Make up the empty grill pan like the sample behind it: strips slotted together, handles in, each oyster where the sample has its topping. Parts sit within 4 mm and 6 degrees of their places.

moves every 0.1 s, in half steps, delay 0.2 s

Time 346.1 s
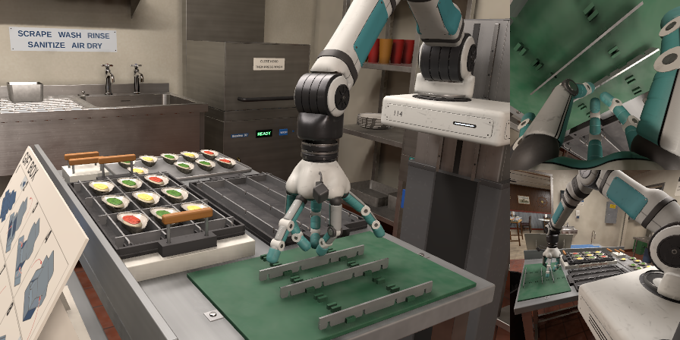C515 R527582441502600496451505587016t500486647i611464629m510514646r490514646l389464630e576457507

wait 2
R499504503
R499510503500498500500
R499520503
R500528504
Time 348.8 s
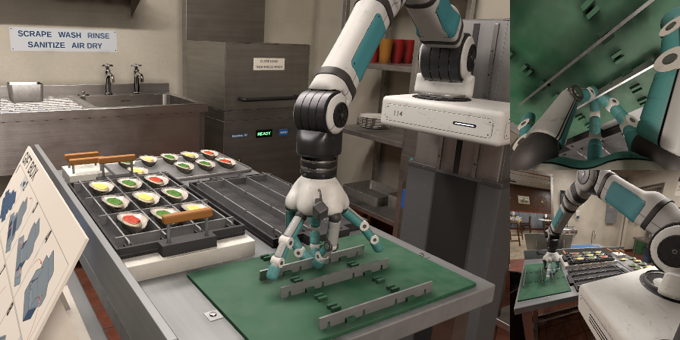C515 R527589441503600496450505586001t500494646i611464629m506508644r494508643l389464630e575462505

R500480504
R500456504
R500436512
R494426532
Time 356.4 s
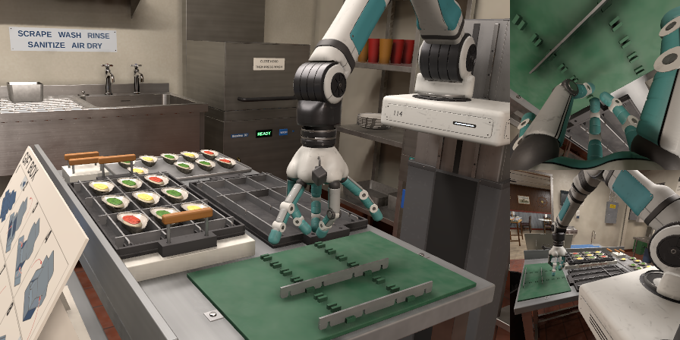C515 R529578447503600496451505587015t500486646i611464629m509513647r490513647l389464630e578452511

R515516453
R508516479
R503508493
hold
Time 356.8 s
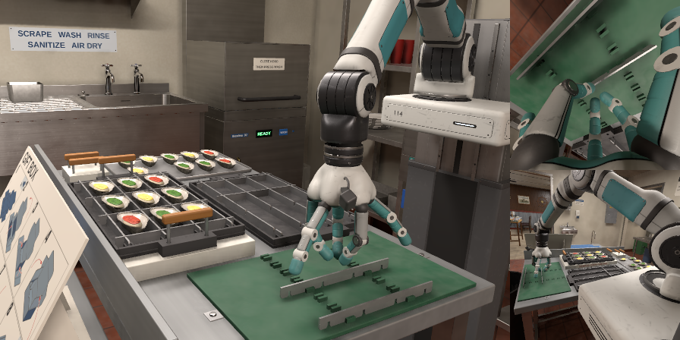C515 R534581428503600496451505587015t500486646i611464629m509513647r490513647l389464630e580461502

R500498504
hold
R499500503
R499504503
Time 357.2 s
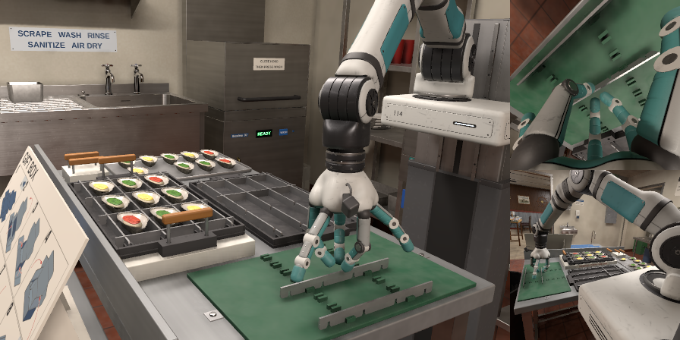C515 R535582427503600495451505587015t500486646i611464629m509513647r490513647l389464630e580463501

R498510504
R499520503
R499528503
R501524502
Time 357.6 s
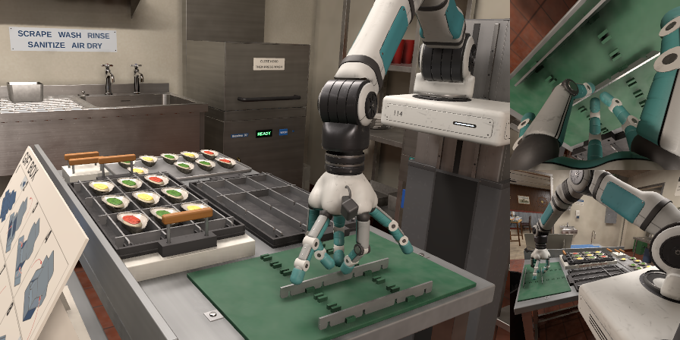C515 R535584427503600495451505587015t500486646i611464629m509513647r490513647l389464630e580463501

R499514503
hold
hold
R501502502m501500500
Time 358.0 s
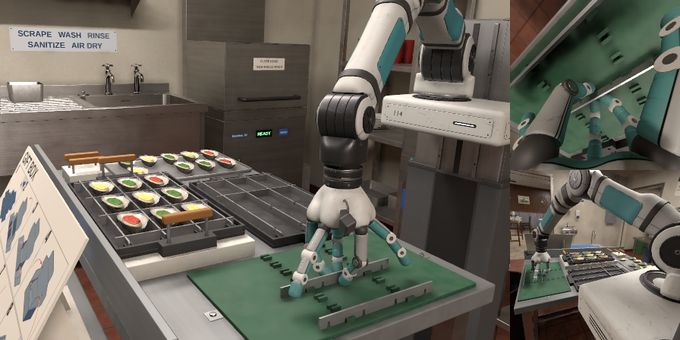C515 R534589427503600496451505587015t500486646i611464629m509513647r490513647l389464630e579466499

Rm502500501r500502501
Rt500509498
Rm491487492r510488491
Rr510487491
hold
Rt500505499
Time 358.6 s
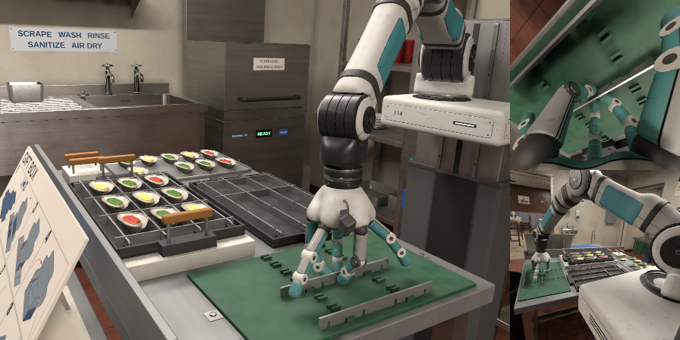C515 R534589427503600496451505587008t500492645i611464629m509511646r492512646l389464630e579467499

Rt500508497
Rt500510495
Rt500511493
Rt500512492
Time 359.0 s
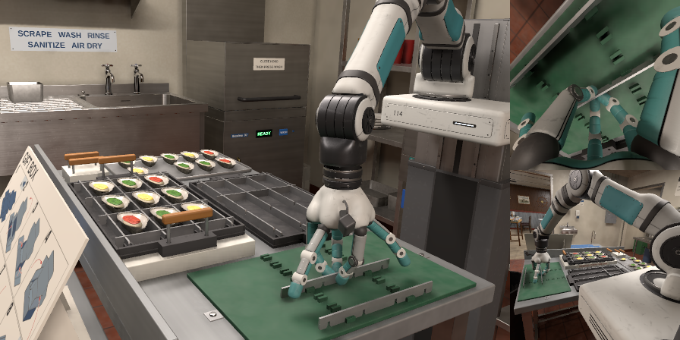C515 R534589427503600495451505587002t500493646i611464629m507508644r494508644l389464630e579467499

Rt500512492
Rt500512491
hold
Rt500512490
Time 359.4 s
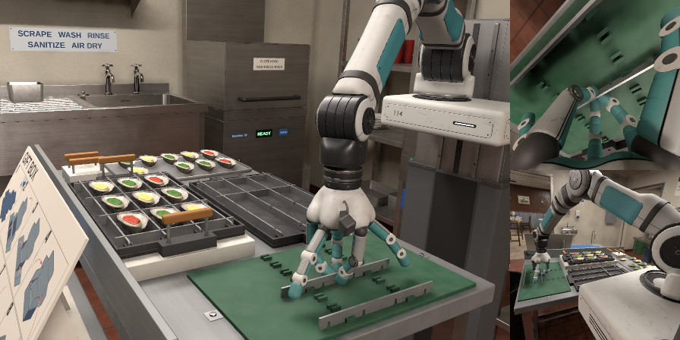C515 R534589427503600495451505587001t500494646i611464629m507508644r494508644l389464630e579467499

R501496502t500502499
R501492502t500503499
R501482502t500505498
R501460502t500508496
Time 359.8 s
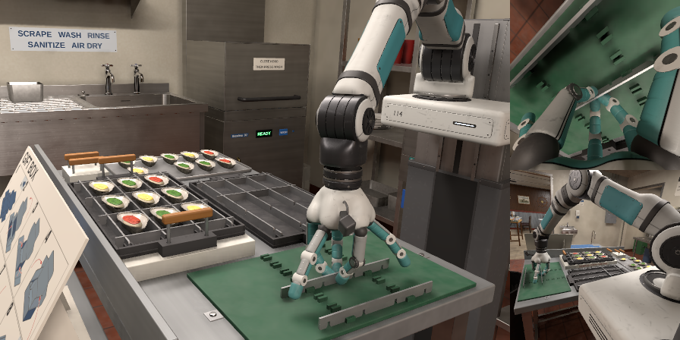C515 R534589427503600496451505587002t500493645i611464629m507508644r494508644l389464630e579467499

R500440504t500511494
R499434517t500513492
R493438535501500502500t500515491
R486454565t500516490
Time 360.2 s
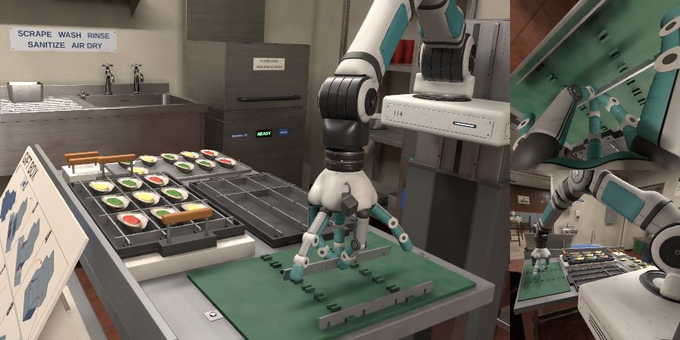C515 R534580428503600495451505587001t500493647i611464629m507507644r494507643l389464630e580462501

R481474592t500517489
R475488615503500501500t500517488
R472496630t500517487
R471500636503500501500t500517487
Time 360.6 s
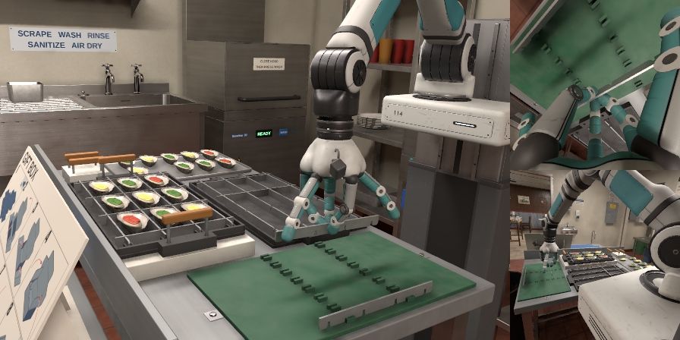C515 R531573443502600496451505587001t500494646i611464629m507508644r495508644l389464630e581451510

R472502637t500517487
R472508637504500502500
R471516636
R472522633503502501500
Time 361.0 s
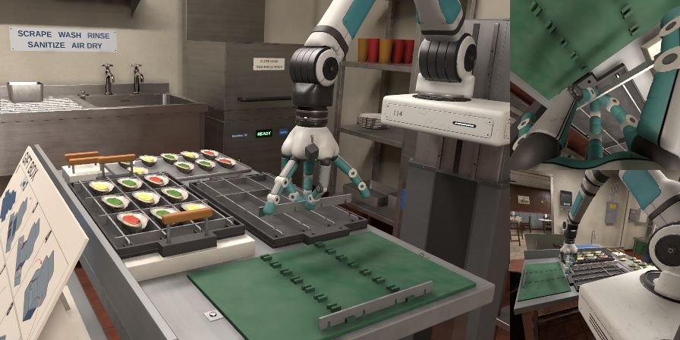C515 R525573472501600497451503587001t500495645i611464629m507508644r495509644l389464630e579441523

R474528625503502501500t500501499
R479526603504500502500t500502499
R485520578t500503498
R492512547503500501500t500507496
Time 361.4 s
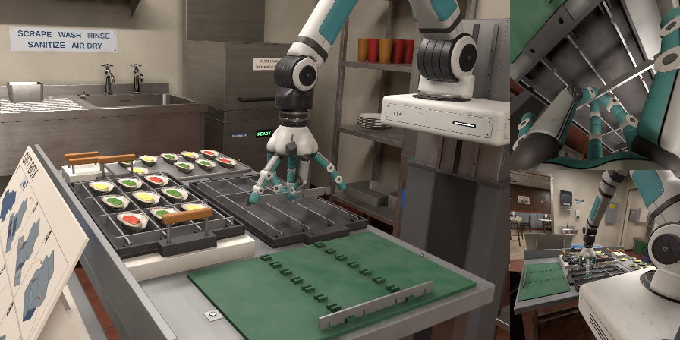C515 R520579500500600498451502587002t500493646i611464629m507507644r495508643l389464630e575437534

R496506524t500510494
R498502508t500513493
Rt500516491
Rt500518490
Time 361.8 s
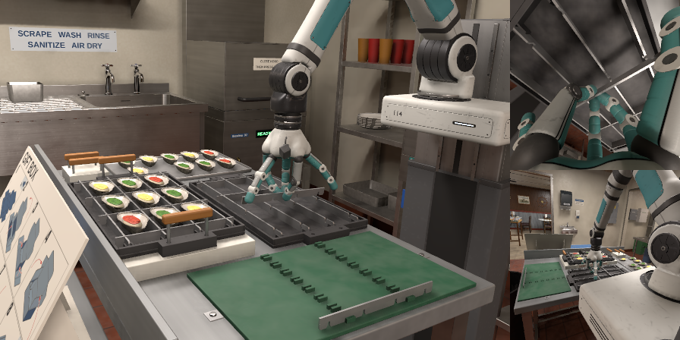C515 R518582509500600500451500587001t500492646i611464629m507506644r495506643l389464630e573438538

Rt500519488
R501498502499500498500t500519487
R500504504492502491500t500519486
R497512507486504485500
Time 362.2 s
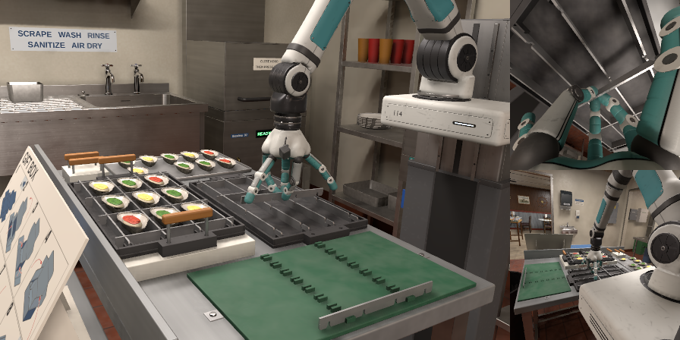C515 R518582508500600500451500587001t500494646i611464629m507508644r495508644l389464630e573438538

R497520507485504483500t500517485m494491494
R498524504487502487500
R499522503
R500520504497500499500
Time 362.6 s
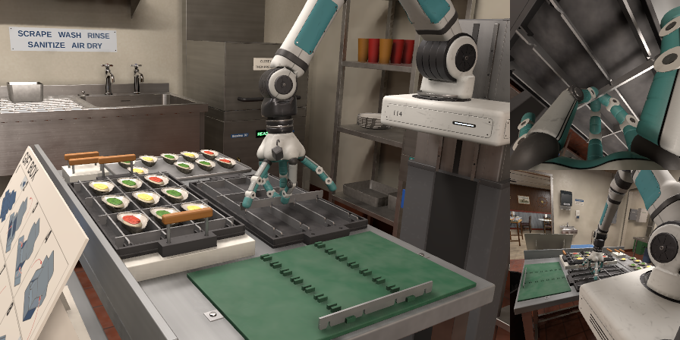C515 R518585509510599491454513588001t500495645i611464629m507508644r495509644l389464630e568441540

R502514503
R502510503
Rt500501501
hold
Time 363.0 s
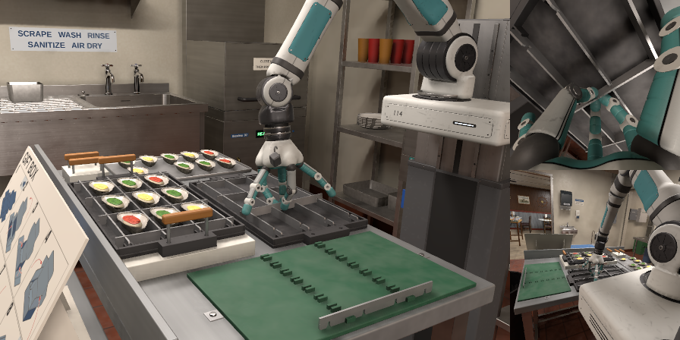C515 R518588509511599488454515587001t500495644i611464629m507508644r495509644l389464630e565443540

hold
R501504502t500504498
Rt500503499
hold
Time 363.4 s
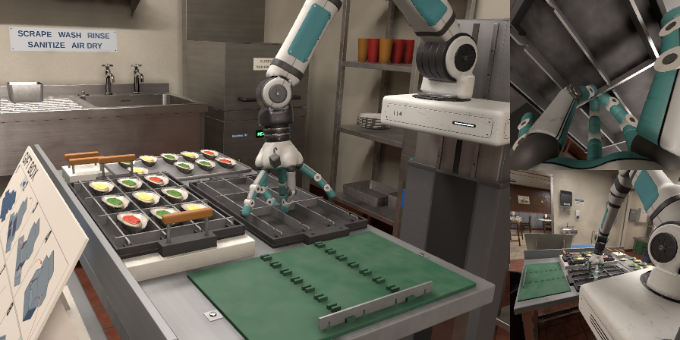C515 R518589509511599488454516587001t500491647i611464629m507506644r495506643l389464630e564444540

Rt500502500
hold
hold
hold
Rt500494500m502507503r497506504
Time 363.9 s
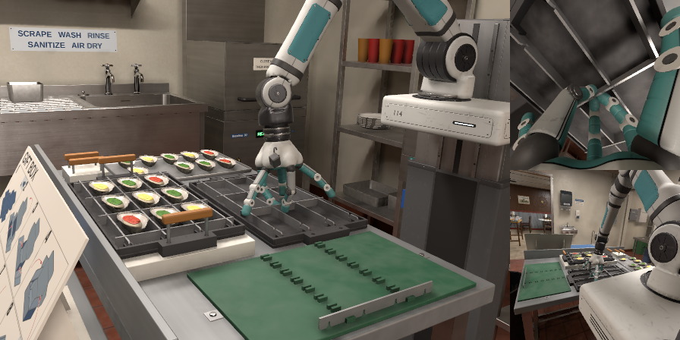C515 R518589509511599488454516587001t500491647i611464629m507506644r495506643l389464630e564444540

Rt500489500m503507503r496507504
Rt500488500
Rt500489499m505510504r496508503
Rt500499500m507515506r493513505
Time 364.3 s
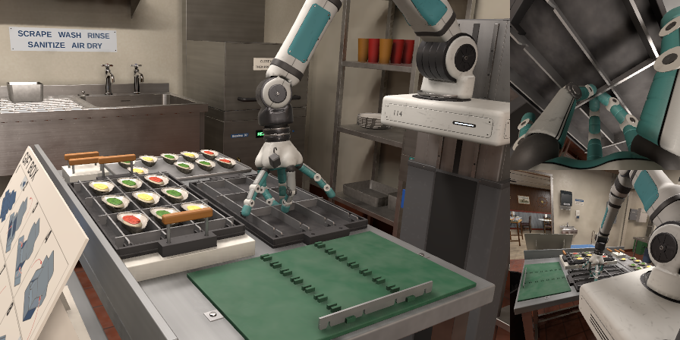C515 R518589509511599488454516587006t500488647i611464629m507507644r493508644l389464630e564444540

Rt500504501m508517507r492516507
R502502503t500506501m508517507r491517507
Rm509517507
Rm510515506r492515506
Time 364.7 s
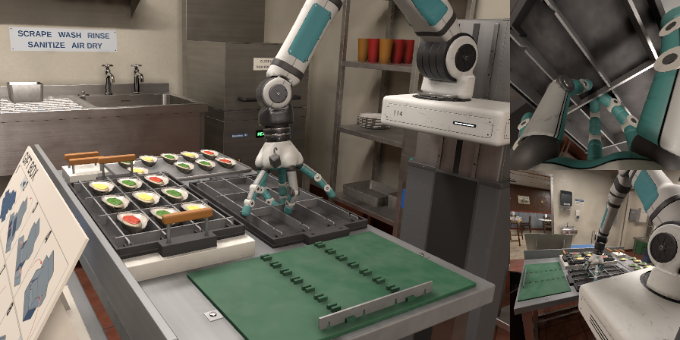C515 R518589508511599489454515587015t500481647i611464629m507511644r492511645l389464630e564444540

hold
hold
R501498506
R501488506
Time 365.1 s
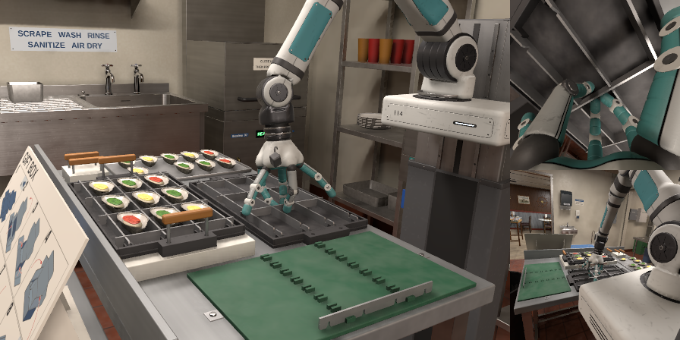C515 R518588508511599489454515587018t500485648i611464629m509515646r490515646l389464630e565444540

R500472504
R502458499m495489497r506487496
R507464484t500501500m493487496r507486495
R515480463t500501499r506488496
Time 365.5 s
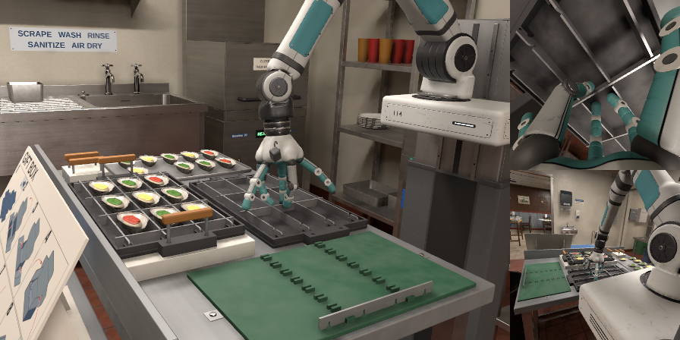C515 R518584509511599489454515587035t500485648i611464629m517526651r484526651l389464630e566442541

R522492430501500502500m497496498
R529498399502500503500
R537500378502498503500
R541498369502498503500
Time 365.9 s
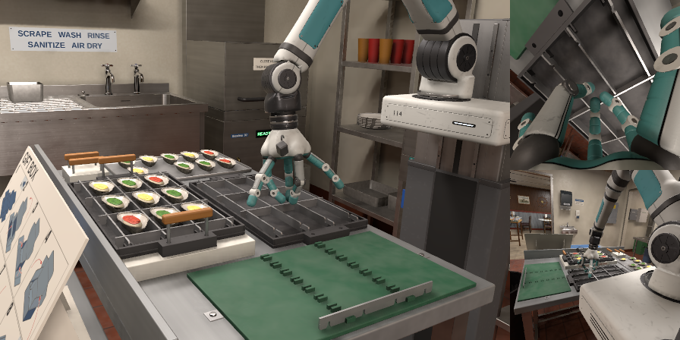C515 R521581497511599489454514588014t500486647i611464629m509513647r491513647l389464630e570440538

R543498365502498503500r500501500
R543498365
R542498363500500504500
R542498366500500504500
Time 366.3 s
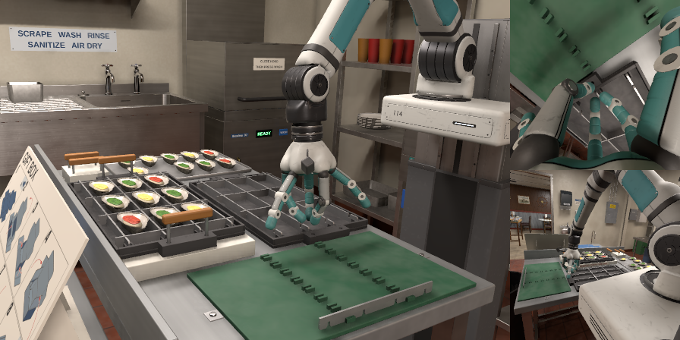C515 R529581468508599492452511587014t500486647i611464629m509513646r491513647l389464630e575444523

R542498366500498504500
R540498367
R540498367499498503500
R538498375500500504500
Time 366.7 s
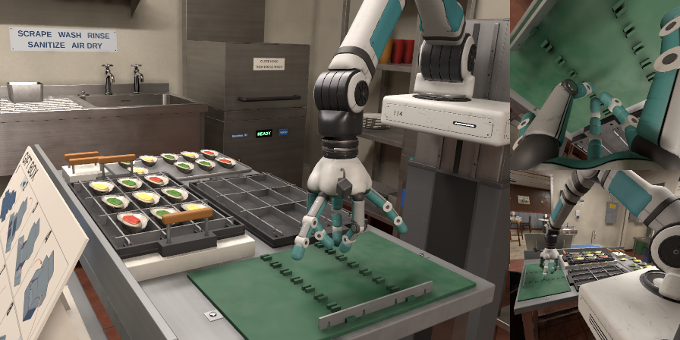C515 R538581438505600494451508587015t500486647i611464629m509513646r491513647l389464630e580453508

R533498397502500503500
R524498421
R515502453
R506506480
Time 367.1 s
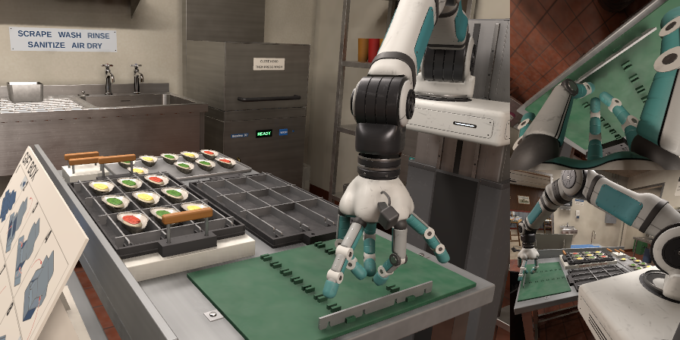C515 R545581412503600496451505587015t500486647i611464629m509513646r491513647l389464630e585467495

R501504494
R501502502498500501500
R501498502
hold
